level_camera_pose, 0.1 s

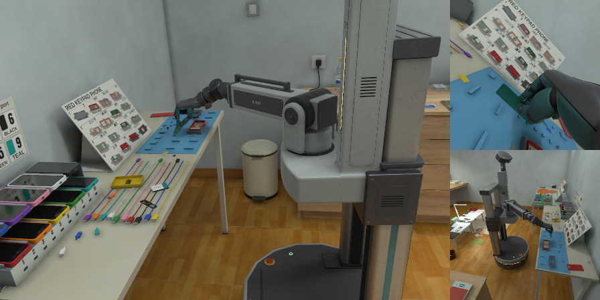R -234 543 1556, -37 92 9, -92 -38 10, 0, tips 15 41 122, 23 56 122, 7 53 123, -8 29 69, -17 31 61. Base. Camera 1405, -3 40 91, 100 7 0
R441636639463592509408462510000t500500500i500500500m500500500r500500500l500500500 B500500500

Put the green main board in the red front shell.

R449636645463593509408463510000t500506498i500498500m500496498r500500498l501500501
